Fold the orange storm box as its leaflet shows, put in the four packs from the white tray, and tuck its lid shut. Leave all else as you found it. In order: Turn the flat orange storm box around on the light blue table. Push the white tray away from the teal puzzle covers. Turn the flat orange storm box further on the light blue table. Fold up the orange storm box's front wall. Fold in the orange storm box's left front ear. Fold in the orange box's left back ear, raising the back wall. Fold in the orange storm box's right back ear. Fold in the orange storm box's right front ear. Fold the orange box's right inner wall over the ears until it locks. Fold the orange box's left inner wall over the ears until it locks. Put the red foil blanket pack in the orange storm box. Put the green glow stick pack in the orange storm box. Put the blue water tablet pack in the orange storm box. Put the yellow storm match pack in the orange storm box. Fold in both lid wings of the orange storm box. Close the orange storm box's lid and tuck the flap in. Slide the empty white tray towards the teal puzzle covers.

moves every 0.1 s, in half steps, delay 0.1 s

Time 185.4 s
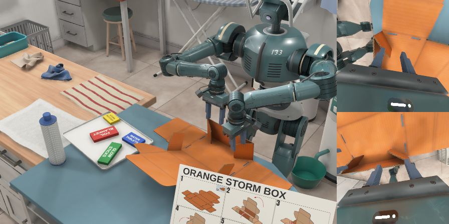C534 R541745598493599487432505574067e494709660 L561750560510599507422513439043e627678550

hold
hold
hold
hold
hold
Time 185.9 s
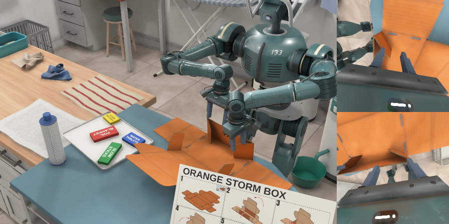C534 R542745598489599489432500574076e496705656 L561750560510599507422512439043e627678550

R498500499
hold
R498500499
hold
R498502499
hold
R498510499504500500500e501498498
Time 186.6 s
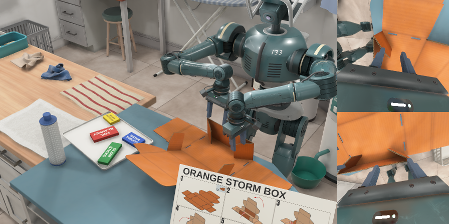C534 R542745599489599489432500574076e496705656 L561750560510599507422512439043e627678550

R500522500509502499500e503488493 L497522501
R502528501507502499500e502486494 L497514501
R504524502505502498500 L497502501
R507526505 L492484492498498506540
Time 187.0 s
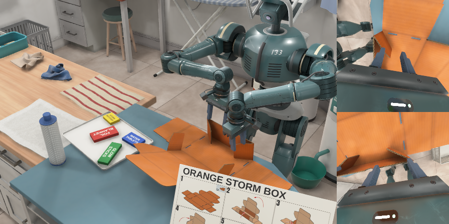C534 R542747599489599492433498574076e496703656 L561750560510599507422512439043e627677550

R509530508 L489464476497496507540
R509534508 L477460451497496507540
L463476430495496507540e482496507
L448492413495494507538e465506511
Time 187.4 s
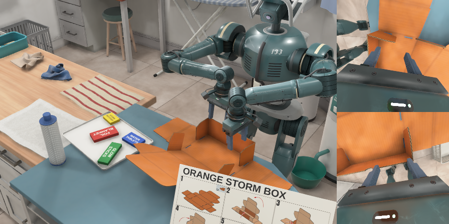C534 R544747600490599492433499574076e496703656 L558743554506600505423508437070e628675550

L442498401495494507500
R498534499 L448506408495494507500
L460518431495496507500
L477536458
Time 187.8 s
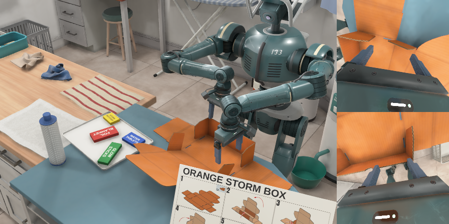C534 R544747600490599492433499574076e496703656 L547743536501600501425502433104e619679553

L490552483
L498550495
L499530497
hold
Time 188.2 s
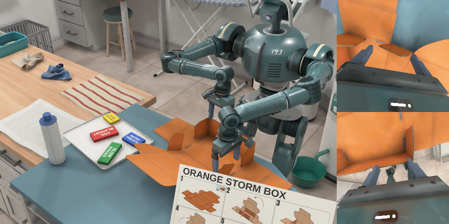C534 R544747600490599492433499574076e496703656 L546752533500600500426500433104e616684553

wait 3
L499502497
L499500497
hold
hold
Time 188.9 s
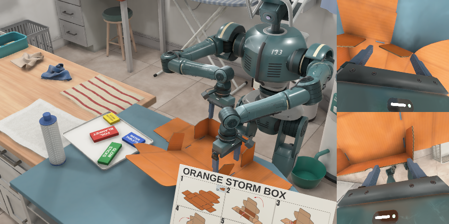C534 R544747600490599492433499574076e496703656 L546752533500600500426500433104e617684553

hold
L495512496500500500482
L497516497
L508504508501498498500
L522488520504498495500
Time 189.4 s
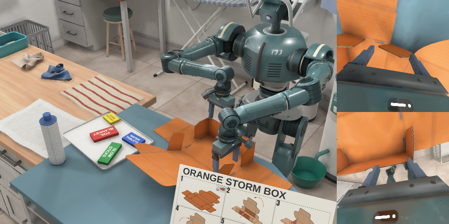C534 R544747600490599492433499574076e496703656 L545753533500600500426499433093e616685553

L534482527507498494500
L537486531508498492500
L538494534508496492500
L538500534
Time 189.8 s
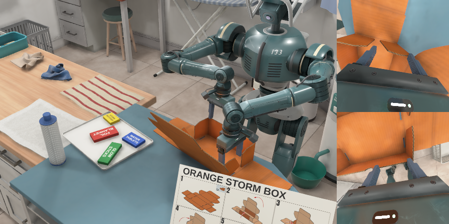C534 R544747600490599492433499574076e496703656 L551749538502600502427503432086e622681551

L537508531504498495500e532486492
L534514527e528486495
L529518523501500498500e527492494
L523520518500500500500
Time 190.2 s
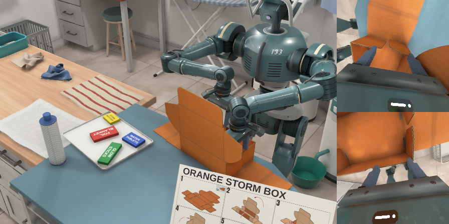C534 R544747600490599492433499574076e496703656 L558748545504600503428505431086e629678549

L514522513499500502500
L506524511499500502500
R496530498 L499526513500502500500
R495528496 L495532517502504496500
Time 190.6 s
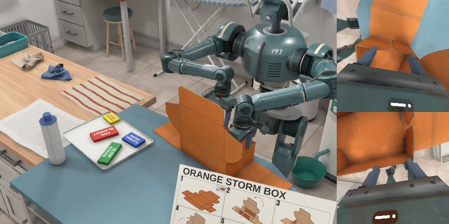C534 R544747600490599492433499574076e496703656 L560749547499600500428499431085e633676548

R495524496 L492536518502504496500
R493520495504500502500 L493540517
L498540510503502499500
hold
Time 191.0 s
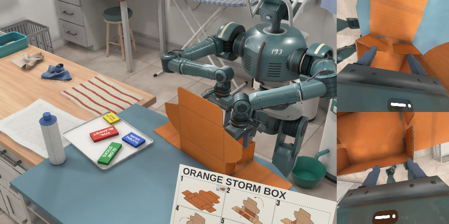C534 R544747600490599492433499574076e496703656 L558749550500600499426499432084e631676549

hold
hold
R496498500504500500460
R488478503504500500460 L506538501503500497497
R465474516503500499460
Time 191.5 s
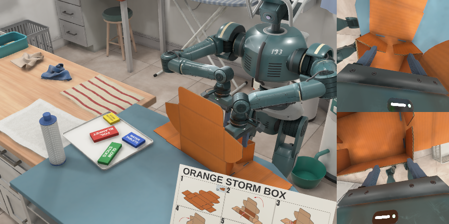C534 R544747600490599493433499574073e496702656 L558749551499600499426499433085e631677549

R444486529503500499460
R424500541503500497460
R412506549503500497460
R406512551504500495463
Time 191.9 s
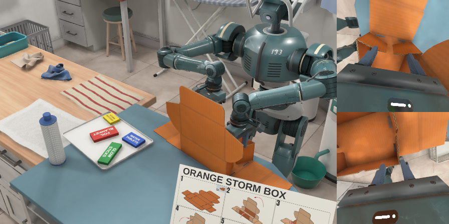C534 R533743606491599495433498574037e491701666 L558749551498600499426498433080e631677549

R406518551
R407528550504500495500
R412536548
R412546548503500497500
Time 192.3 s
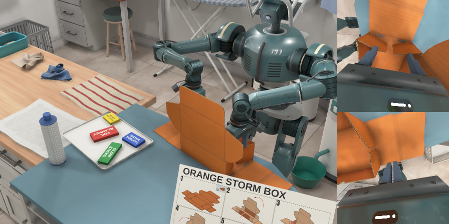C534 R514746618494600497433499574001e486703686 L558749551498600499426498433080e631677549

R415550546503500497500
R415552546504500495500
R418550544
R426552540503502497500
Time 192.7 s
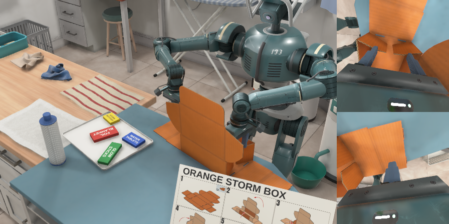C534 R497756628498600499433499574000e486705703 L558749551498600499426498433080e631677549

R438552532503502497500
R458554521
R478552510
R493534501500500500500
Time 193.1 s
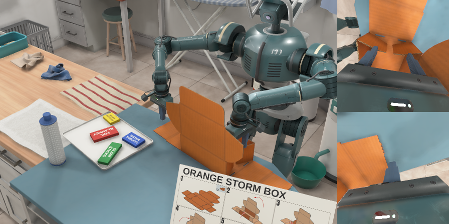C534 R484767636500600500433500575000e487707710 L557749551498600499426498433080e631676549

hold
hold
R514506478 L506540502506502492500
R528504464 L506544502508502491500
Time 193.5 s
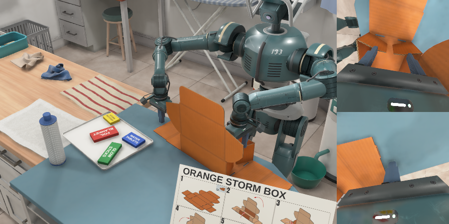C534 R483770637500600500433500575000e488708711 L558749551498600499426498433080e631677549

R525498467 L504544500508502491500
R510488482499498497500
R507474483492498492500
R511464479486500487500 L504544500
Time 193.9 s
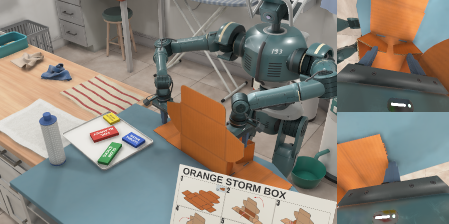C534 R486769634499600501433499574000e487709707 L558749551501600500426500433080e630677549

R516456472478500480500
R520452467472500475500
R529454458469500471500e503488523
R537462448471500472512
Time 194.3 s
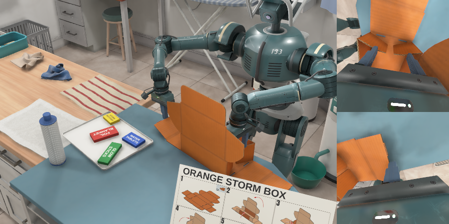C534 R488760632511599488434516574000e488706712 L558749551500600499426500433080e630677549

R541476444471500472500
R539494449472500475521
R529526462481500483500
R518554473
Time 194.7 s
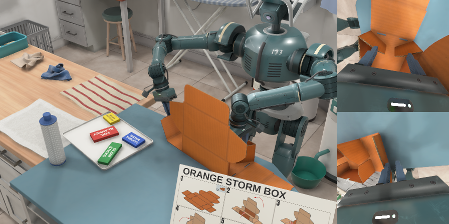C534 R496755622529590468440543567020e488707714 L557749551500600500426500433081e630677549

R510564481504500502500
R505556487508500506500
R503536493507500505500
hold
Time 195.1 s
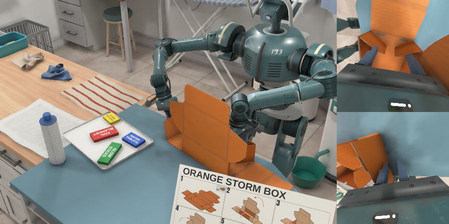C534 R499765619529590467440544567024e488711711 L558749551501600500426500433080e630677549

hold
hold
R507488483502500501500
R516470472
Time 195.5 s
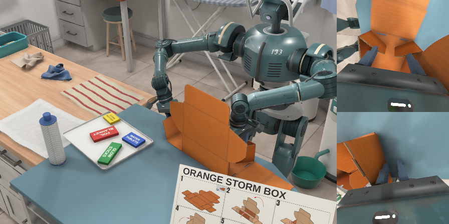C534 R499767619529590468440543567024e488711710 L557749551501600500426500433080e630677549

R524452464
R525444463
R531440457
R541440446e492482453
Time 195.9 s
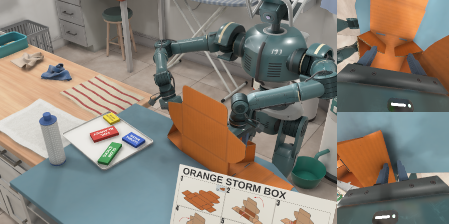C534 R503759614528591469439542568024e487710706 L557749551500600499425500433084e630677549

R549450436
R553466431
R559484427
R557500428
